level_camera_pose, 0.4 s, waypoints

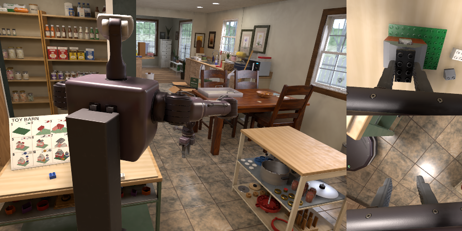R 111 665 1212, 0 100 0, 51 0 86, 44. L -310 649 1388, 0 100 0, -26 0 97, 31. Base. Camera 789, 2 33 94, 100 -5 0
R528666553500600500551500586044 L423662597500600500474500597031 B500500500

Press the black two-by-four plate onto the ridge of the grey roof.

R528666553500600500551500586043 L423663597500600500475500597000
